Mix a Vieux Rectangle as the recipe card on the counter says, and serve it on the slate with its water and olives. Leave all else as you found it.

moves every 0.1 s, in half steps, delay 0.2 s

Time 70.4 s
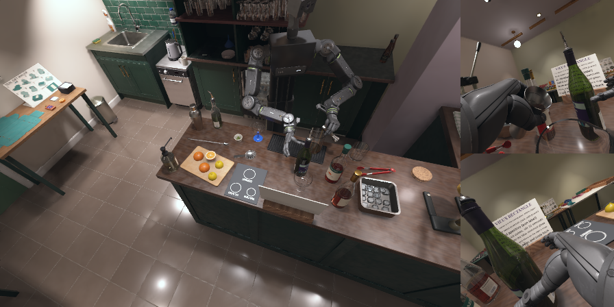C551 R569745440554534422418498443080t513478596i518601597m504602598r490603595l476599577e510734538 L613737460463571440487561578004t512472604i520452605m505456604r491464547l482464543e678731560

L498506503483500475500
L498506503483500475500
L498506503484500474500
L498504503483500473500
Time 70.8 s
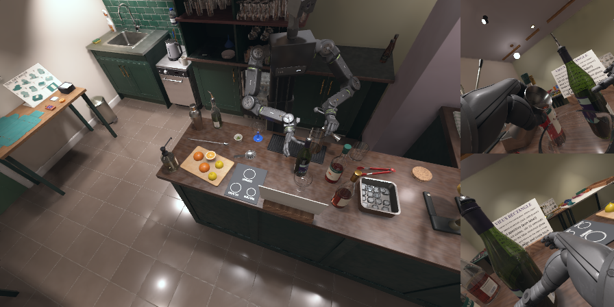C551 R569746440554534422418498443080t513478596i518601597m504602598r490603595l476599577e510734538 L613739460474569432497570572004t512471603i520452605m505457604r491464547l482464543e676733561

L496502505483500473500
L495500504480500470500e493506503
L494498505477500466500
L494494505475500462500
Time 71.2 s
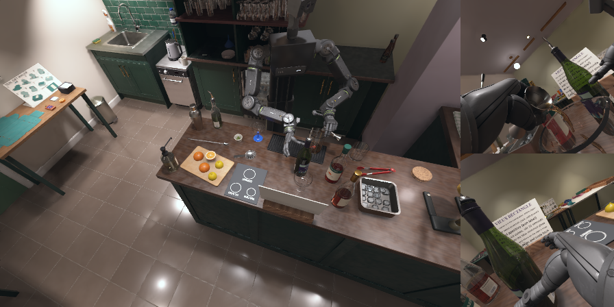C551 R569746440554534422418498443080t513478596i518601597m504602598r490603595l476599577e510734538 L613739460484565425508576564004t512471603i520452605m505457603r491464547l482464543e675735562

L494494505474500461500
L494492505474500461500
L493494507475500462500
L493494507481500469500
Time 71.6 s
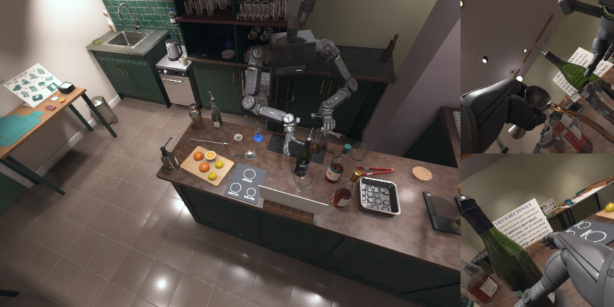C551 R569746440554534422418498443080t513478596i518601597m504602598r490603595l476599577e510734538 L613739460497555417525581553004t512471603i520452605m505457603r491464547l482464543e674736563

L494496505485500477500
hold
hold
hold
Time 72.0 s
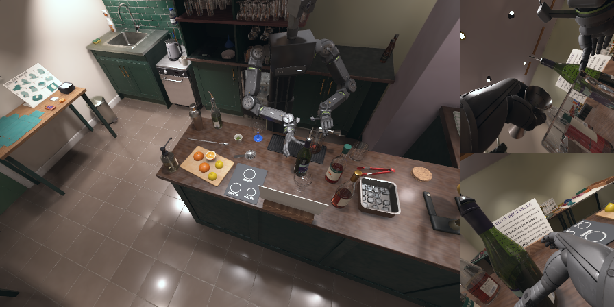C551 R569746440554534422418498443080t513478596i518601597m504602598r490603595l476599577e510734538 L612738460506545411539581544004t512471603i520452605m505457603r491464547l482464543e673737563

hold
hold
hold
L500498503
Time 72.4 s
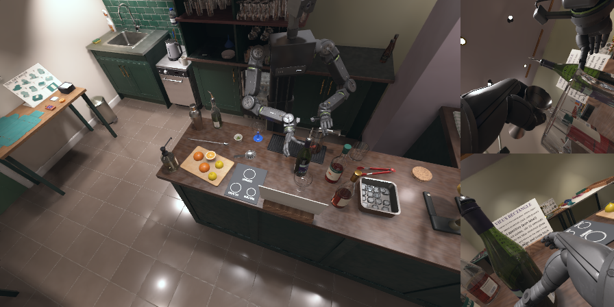C551 R569746440554534422418498443080t513478596i518601597m504602598r490603595l476599577e510734538 L612738460506544411540581543004t512471603i520452605m505457603r491464547l482464543e673737563

hold
hold
L499498502
hold
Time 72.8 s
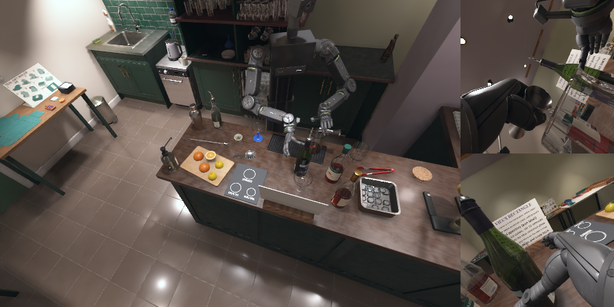C551 R569746440554534422418498443080t513478596i518601597m504602598r490603595l476599577e510734538 L613738460506544411540581543004t512471603i520452605m505457603r491464547l482464543e673737563

hold
hold
hold
hold
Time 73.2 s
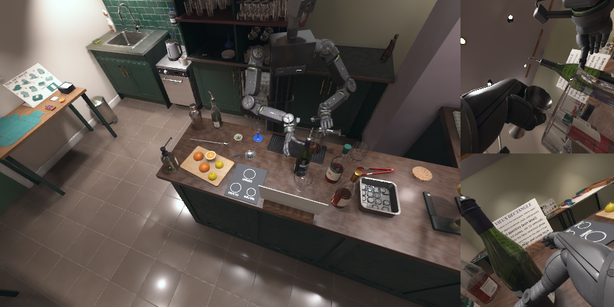C551 R569746440554534422418498443080t513478596i518601597m504602598r490603595l476599577e510734538 L613738460506544411540581543004t512471603i520452605m505457603r491464547l482464543e673737563

hold
hold
hold
hold
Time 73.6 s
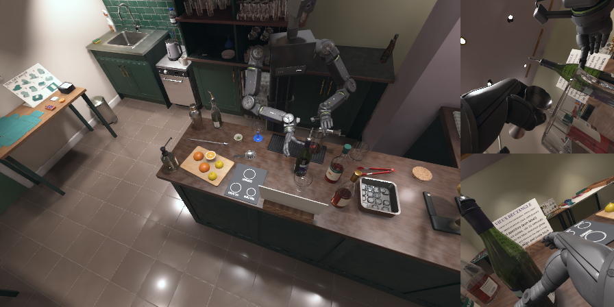C551 R569746440554534422418498443080t513478596i518601597m504602598r490603595l476599577e510734538 L613738460506544411540581543004t512471603i520452605m505457603r491464547l482464543e673737563

hold
hold
R487496508500498500500 L500498503502500504500
R470492510502494501500 L502498501506500509500
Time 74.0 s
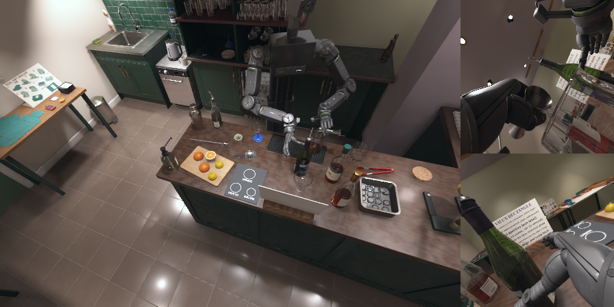C551 R569746440554534422418498443080t513478596i518601597m504602598r490603595l476599577e510734538 L613738460506544411540581543004t512471603i520452605m505457603r491464547l482464543e673737563

R444486519500486503500 L503496500515500521500
R424482526502480504500 L503494500521500532500
R426480528500482503500e406476523 L504492498530500544500e512484487
R442484522502486501500 L504490498534500552500e515480483
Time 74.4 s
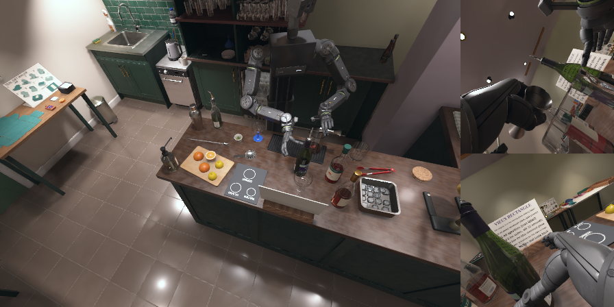C551 R564744442557535425421498439080t513478596i518601597m504602598r490603595l476599577e500733541 L613738460503549413534581547004t512471603i520452605m505457603r491464547l482464543e673737563

R467490515 L504488498536500556500e519476481
R485494507 L506484499538500557500e517476483
R498496503500498500500 L504480501538500557500e517476483
L503474502538500557500e517476483
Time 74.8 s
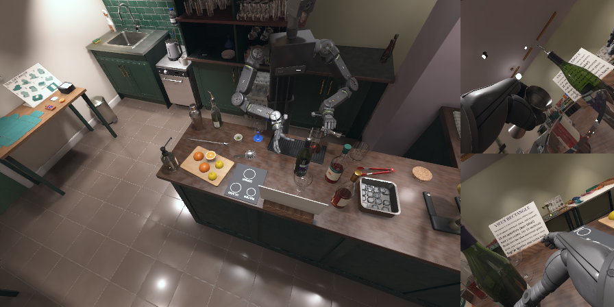C551 R555742446562536430426498433080t513478596i518601597m504602598r490603595l476599577e491730544 L613737460486564424510577563004t512471603i520452605m505457603r491464547l482464543e676733560

L498470506538500557500e517476483
L492464511538500557500e515476483
L477450528536500556500e511480485
L464436546531498552500e504490488
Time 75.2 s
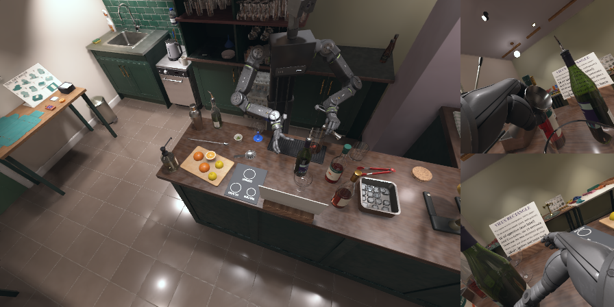C551 R555742446562536430426498433080t513478596i518601597m504602598r490603595l476599577e491730544 L613733460464571439487561578004t512471603i520452605m505457603r491464547l482464543e679729558

L445430569525494548500e487508491
L429436587521490542500e465530494
R498498503 L417462598518482540500e436556503
L412492601516474539500e407580516
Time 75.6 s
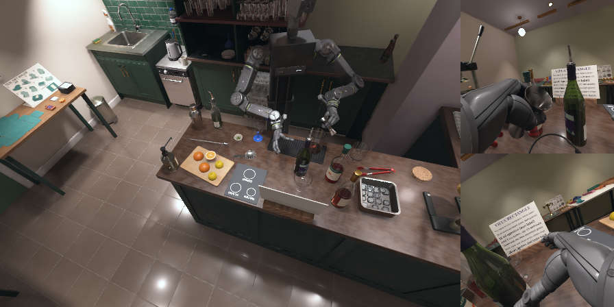C551 R555742446562536430426498433080t513478596i518601597m504602598r490603595l476599577e491730544 L606723468444566451470539587004t512471603i520452605m505457603r491464547l482464543e678730557

L411534591513464539500e383596541
L415568577512458541500e363602573
L425598552512454541500
L436618527512454538500
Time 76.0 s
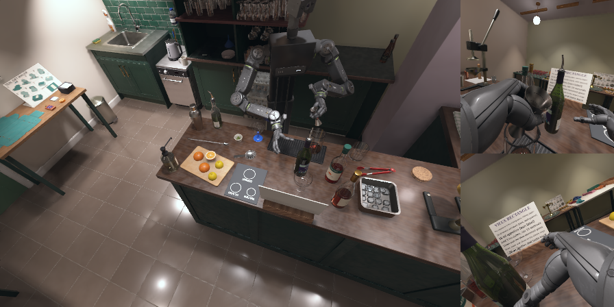C551 R555742446562536430426498433080t513478596i518601597m504602598r490603595l476599577e490730544 L592723484437558447450522584004t512471603i520452605m505457603r491464547l482464543e660744562

L451628499511458535500e396544575
L464630479510462530500e416526551
L478618472508472523500e442514529
L489602477507482515500e463508517
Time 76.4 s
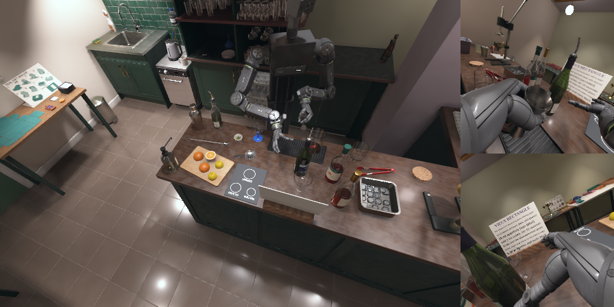C551 R554742446562536430426498433080t513478596i518601597m504602598r490603595l476599577e491730543 L582742487441548435427502569004t512471603i520452605m505457603r491464547l482464543e642754576

L497576488e485504511
L501552496
L502528501
hold
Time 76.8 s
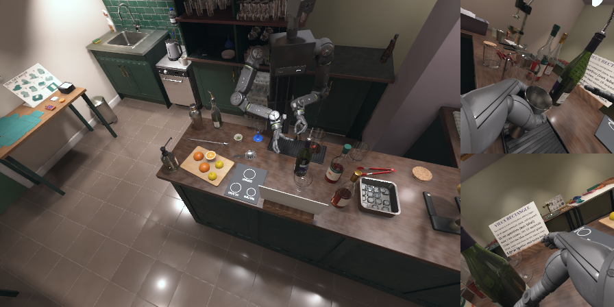C551 R554742445562536430426498433080t513478596i518601597m504602598r490603595l476599577e491730543 L579758483444545431421494561004t512471603i520452605m505457603r491464547l482464543e637755579

hold
hold
hold
hold
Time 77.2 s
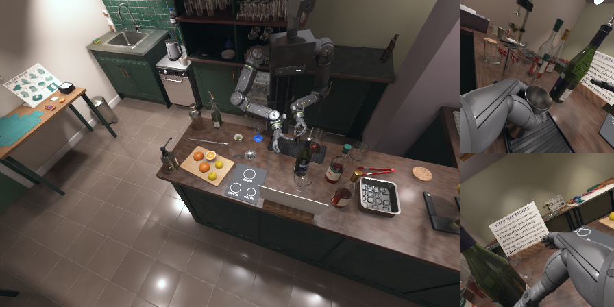C551 R554742446562536430426498433080t513478596i518601597m504602598r490603595l476599577e491730544 L579761483444545431421493561004t512471603i520452605m505457603r491464547l482464543e637755580

hold
R503498502 L503498502
hold
hold
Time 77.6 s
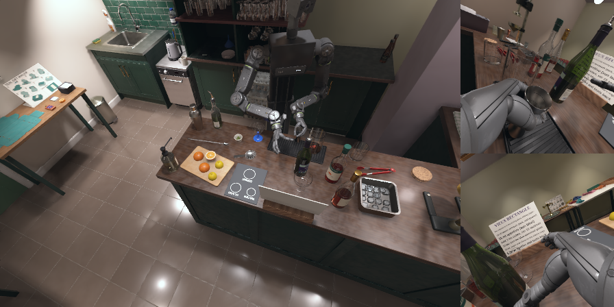C551 R554742446562536430426498433080t513478596i518601597m504602598r490603595l476599577e491730543 L579761483444545431421493561004t512471603i520452605m505457603r491464547l482464543e637755580

hold
hold
hold
hold
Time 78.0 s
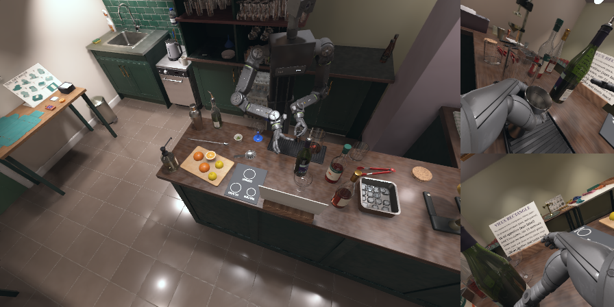C551 R555742446562536430426498433080t513478596i518601597m504602598r490603595l476599577e491730543 L579761483444545431421493561004t512471603i520452605m505457603r491464547l482464543e638755580

hold
hold
hold
hold
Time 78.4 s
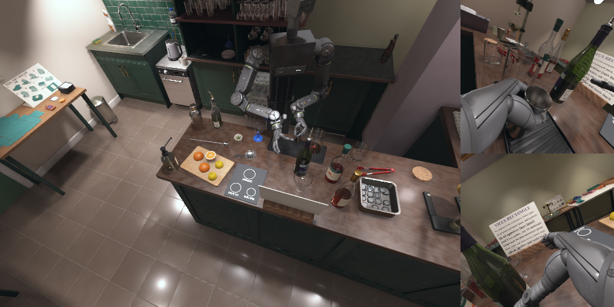C551 R555742446562536430426498433080t513478596i518601597m504602598r490603595l476599577e491730543 L579761483444545431421493561004t512471603i520452605m505457603r491464547l482464543e638755580

hold
L502502501
L503506502
L502510504
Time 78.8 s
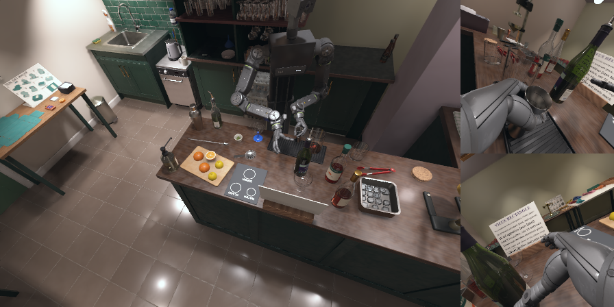C551 R555742446562536430426498433080t513478596i518601597m504602598r490603595l476599577e491730543 L579761483444545431421493561004t512471603i520452605m505457603r491464547l482464543e638755580

L502512504499500502500
L502512504
L502512504
L500512503
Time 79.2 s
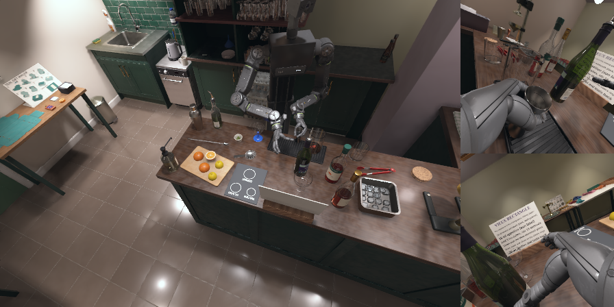C551 R555742446562536430426498433080t513478596i518601597m504602598r490603595l476599577e491730543 L580763483443545431421493561004t512471603i520452605m505457603r491464547l482464543e638755581

L500512503
L500512503
hold
hold
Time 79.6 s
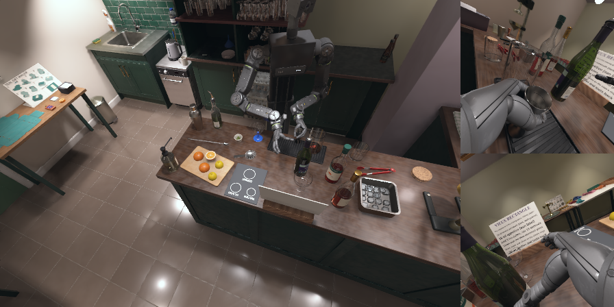C551 R555742446562536430426498433080t513478596i518601597m504602598r490603595l476599577e491730543 L580765483443545431421493561004t512471603i520452605m505457603r491464547l482464543e638755581

L500498503
hold
hold
hold
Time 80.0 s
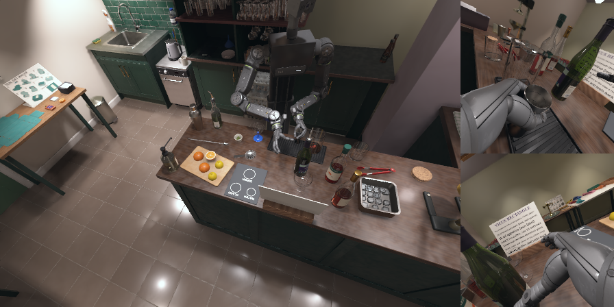C551 R555742446562536430426498433080t513478596i518601597m504602598r490603595l476599577e491730543 L580765483443545431421493561002t513470603i520453605m505458603r491464547l482464543e638755581

hold
hold
Lt502493498m499500500
Lt501495499i499505498
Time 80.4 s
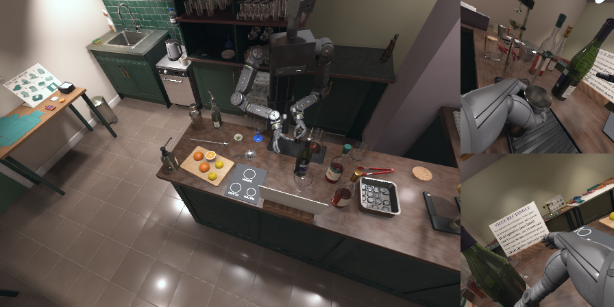C551 R555742446562536430426498433080t513478596i518601597m504602598r490603595l476599577e491730543 L580765483443545431421493561002t513470603i520453605m505458603r491464547l482464543e638755581

hold
Li499505499
Lt501495499i499503499
Lt500498500i499502500
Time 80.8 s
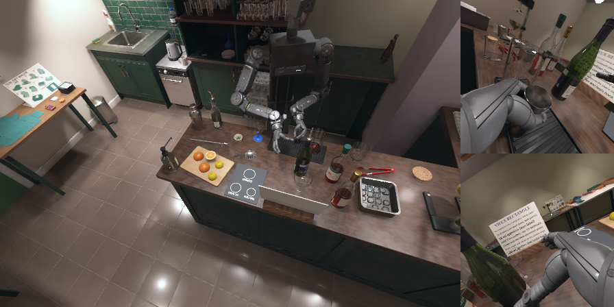C551 R555742446562536430426498433080t513478596i518601597m504602598r490603595l476599577e491730543 L580765483443545431421493561003t513471603i520453605m504457603r491464547l482464543e638755581

Lt500500499i500500499m500499500
Lt500501500i500499500
Li500499499m500498500
Lt500502500i500498500m500497500
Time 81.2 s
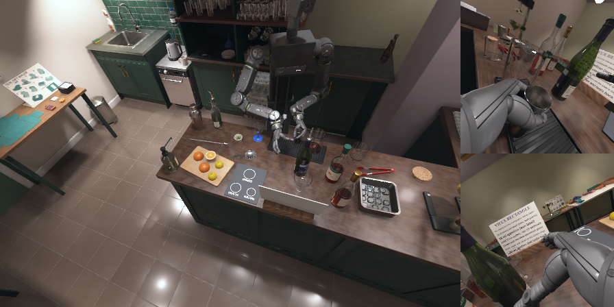C551 R555742446562536430426498433080t513478596i518601597m504602598r490603595l476599577e491730543 L580765483443545431421493561005t513473604i520452605m504457603r491464547l482464543e638755581

Lt500504500i500495500m500494500
Lt500511500i500488500m500485501r500500501l500500502
Lt500516501i500484501m500480502r500502505l500501503
Lt500519501i500481501m501478502r500501504l501502505
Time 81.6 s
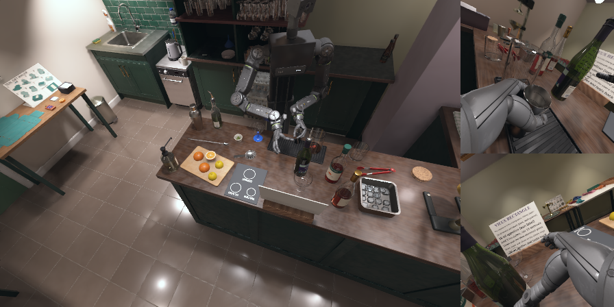C551 R555742446562536430426498433080t513478596i518601597m504602598r490603595l476599577e491730543 L580765483443545431421493561012t512475604i520448605m504452603r491464547l482464543e638755581

Lt500515500i500485500m501483500r500502506l500501503
Lt500508500m501490500l501502503
Lt500502500r500501504l501501503
Lr500500502
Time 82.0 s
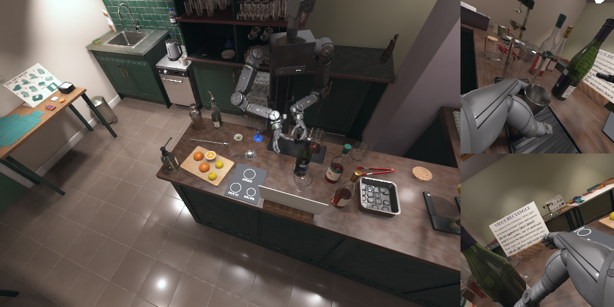C551 R555742446562536430426498433080t513478596i518601597m504602598r490603595l476599577e491730543 L580765483443545431421493561055t512495604i520428606m505428605r491466553l482466547e638755581

hold
L507494507
L514486518
L527476534
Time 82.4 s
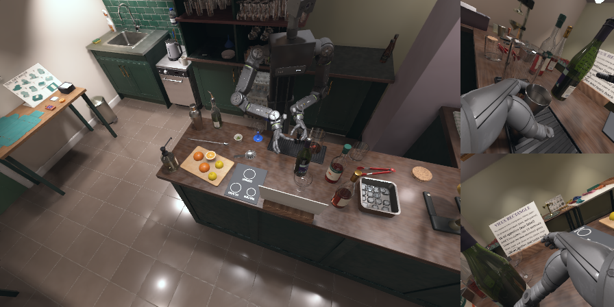C551 R555742446562536430426498433080t513478596i518601597m504602598r490603595l476599577e491730543 L580765483443545431421493561057t512496605i520426605m506426605r491466555l482467550e638755581

L539466548t500502500i500498500m500498500
L554456562t500507500i500493500m500493500
L568450569497502500500t500509500i500491500m500491500e573486553
L587438563494504501500e597474551
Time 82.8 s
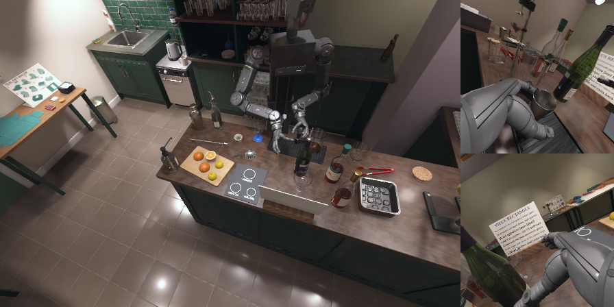C551 R555742446562536430426498433080t513478596i518601597m504602598r490603595l476599577e491730543 L584761489443545431421493561059t512497605i520424605m506424605r491466555l482467550e643755587

L605430549492506501500e618460541
L614422516490508503500e625448514
L614420479490510503500e623440483
L605424438490510503500e608440450
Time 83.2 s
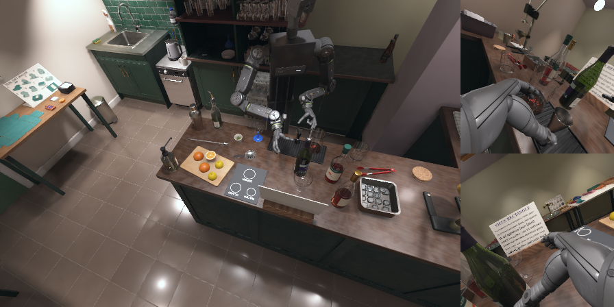C551 R555742446562536430426498433080t513478596i518601597m504602598r490603595l476599577e491730543 L599751498441543431422494563076t512505605i520416605m506416605r491466555l482467550e661749594

L593434407490510503500e589442429
L579448384493510503500e564448415
L568460372493508503500e543456410
L559474365494508501500e523464408
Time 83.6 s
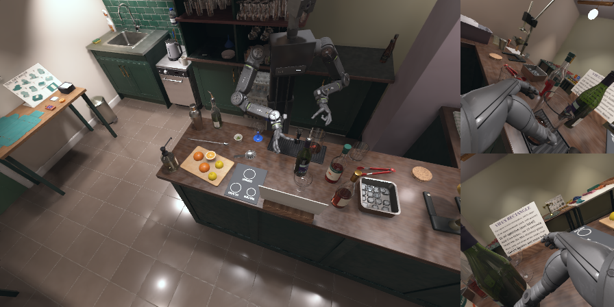C551 R555742446562536430426498433080t513478596i518601597m504602598r490603595l476599577e491730543 L616739487436538433427496568076t512505605i520416605m506416605r491466555l482467550e678739584

L551486359494508501500e506470403
L545500357494508501500e492474403
L539514355494508501500e480476399
L532530357496506499500e468478398
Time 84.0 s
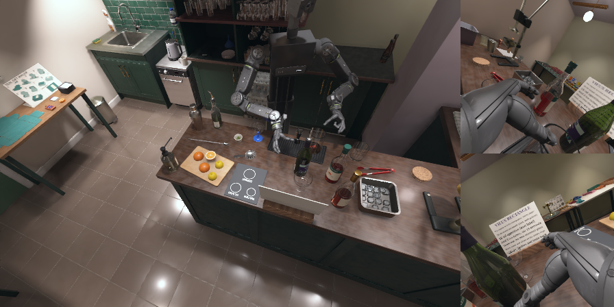C551 R555742446562536430426498433080t513478596i518601597m504602598r490603595l476599577e491730543 L625735464432535436430497572076t512505605i520416605m506416605r491466555l482467550e680734568

L526544358496506499500
L520554371498506499500
L515558385498506499500
L509552413
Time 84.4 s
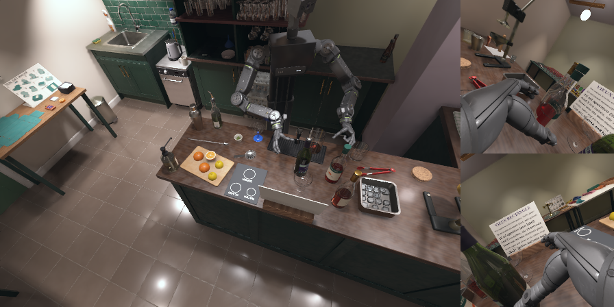C551 R555742445562536430426498433080t513478596i518601597m504602598r490603595l476599577e491730543 L631740439429533438434499575076t512505605i520416605m506416605r491466555l482467550e674730552

L505540442500504497500
L500524470500502497500
L498512489
hold
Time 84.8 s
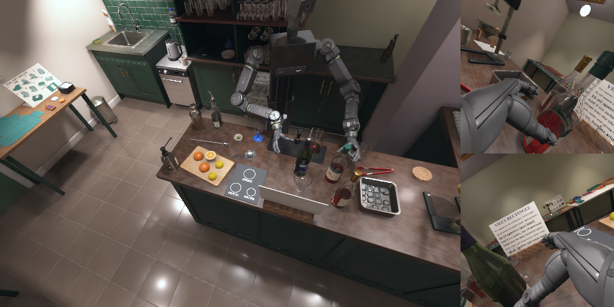C551 R555742445562536430426498433080t513478596i518601597m504602598r490603595l476599577e491730543 L633749425427533440436499577076t512505605i520416605m506416605r491466555l482467550e668726541

hold
hold
hold
hold
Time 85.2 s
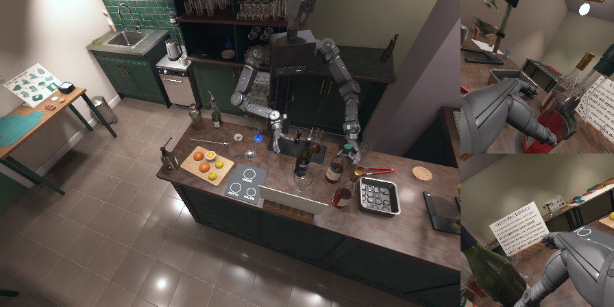C551 R555742446562536430426498433080t513478596i518601597m504602598r490603595l476599577e491730543 L633749424427533440436500577076t512505605i520416605m506416605r491466555l482467550e667726540

L498500503
L496500505
hold
hold
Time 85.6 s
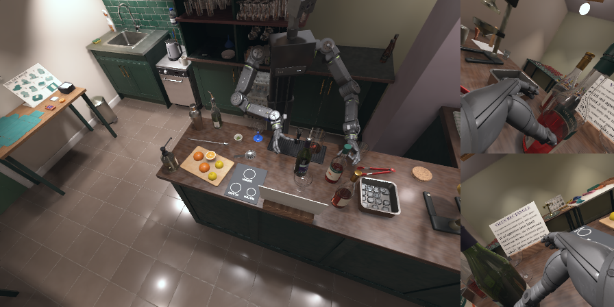C551 R555742446562536430426498433080t513478596i518601597m504602598r490603595l476599577e491730543 L632750424427533440436500577076t512505605i520416605m506416605r491466555l482467550e667726541

L498500503
hold
hold
hold
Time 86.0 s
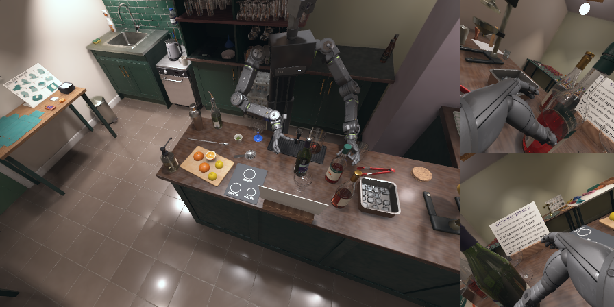C551 R555742446562536430426498433080t513478596i518601597m504602598r490603595l476599577e491730543 L632750424427533440436500577076t512505605i520416605m506416605r491466555l482467550e666726541

hold
Lt500503500i499497499m500499500r500500501
Lt501511496i499488495m499492497r500499510l500500502
Lt500519491i498479489m499482492r498482534l499496522
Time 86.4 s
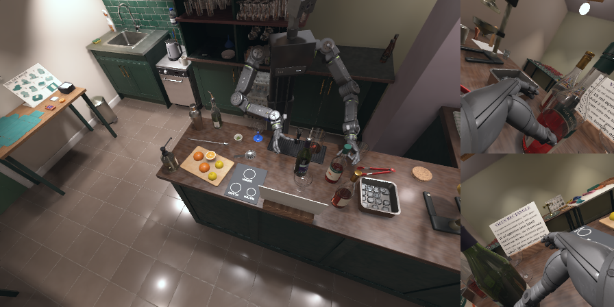C551 R555742446562536430426498433080t513478596i518601597m504602598r490603595l476599577e491730543 L632750424427533440436500577076t512505605i520416605m506416605r491466555l482467550e666726541

Lt500521487i498478487m498477488r496448539l495471538
Lt498516488i498485489r497428522l491437524
Li499493494m499489492r500444502l492432499
Lt499504496l497458486
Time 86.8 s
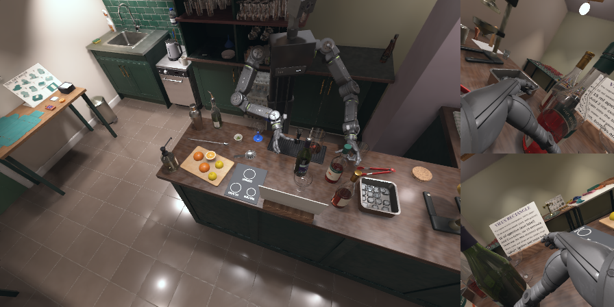C551 R555742446562536430426498433080t513478596i518601597m504602598r490603595l476599577e491730543 L632750424427533440436500577080t512525595i518394594m504396596r489437596l480455582e666726541

Lt501501498r501488493l501486489
Ll501495494
Ll499495494
hold
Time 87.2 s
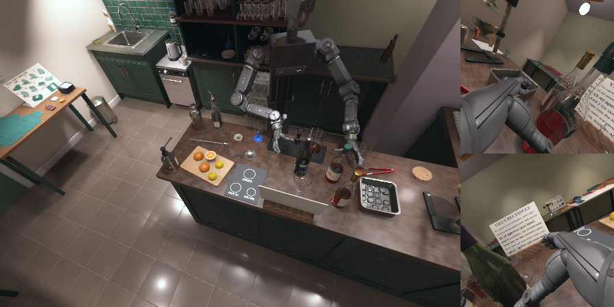C551 R555742446562536430426498433080t513478596i518601597m504602598r490603595l476599577e491730543 L632750424427533440436500577080t512531589i518390590m504389591r489392590l475400576e666726541

hold
hold
hold
hold
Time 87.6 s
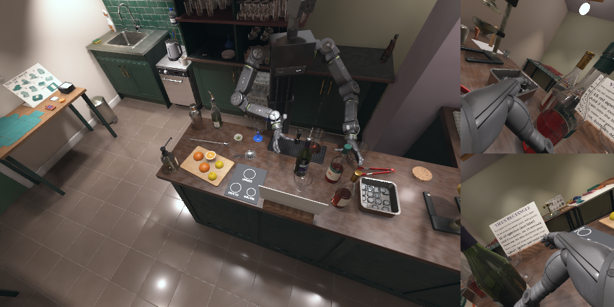C551 R555742446562536430426498433080t513478596i518601597m504602598r490603595l476599577e491730543 L632750424427533440436500577080t512531589i518390590m504389591r489389588l474396571e666726541

L489502495t500497504i500504503m500504503r500503503l501503504
L475506484t500496505i500505504m500505504r500504504l502505505
L454516469i500505504m500505504r500505504l502505505
L440522457t500497503i500505504m500504504r500505504
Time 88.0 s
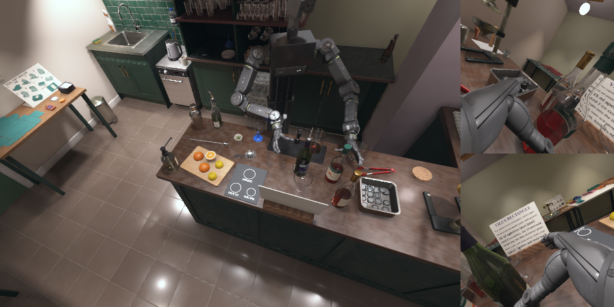C551 R555742446562536430426498433080t513478596i518601597m504602598r490603595l476599577e491730543 L631750423427533440436500577080t512530590i517392591m504391592r489391589l475397573e665726539

L438524455i500504504m500504504r500505503
L447518461t500498501i500505503m500505503r500505504l500501501
L458514472t500497502i500506504m500506504r500505504l500505504
L470510480t500496502i500507504m500506503r500504503
